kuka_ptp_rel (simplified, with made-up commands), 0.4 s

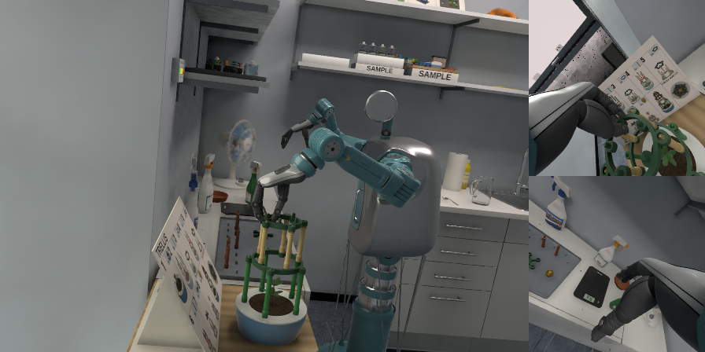R joints 86 66 -36 132 81 -107 55, 410 -291 347, 0 0 -100, 100 0 0, 96, tips 15 -12 123, 21 106 124, 4 106 125. L joints 85 83 -49 59 84 -75 -15, 461 695 301, 5 2 -100, -98 -21 -5, 14, tips 14 -32 126, 21 -60 128, 3 -61 129. Torso joints 283. Base. Camera 420 1710 607, 6 -98 -20, -99 -8 12

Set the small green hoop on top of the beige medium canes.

L: PTP_REL {A1 0.06, A2 0.04, A3 0.07, A4 0.26, A5 -0.10, A6 -0.15, A7 0.22}
L: GRIP(16.3)
L: SET_thumb({thumb_x 0.4, thumb_y 13.5, thumb_z 3.0})
L: SET_index({index_x 0.1, index_y -7.4, index_z 1.1})
L: SET_middle({middle_x -1.0, middle_y -9.8, middle_z 3.2})
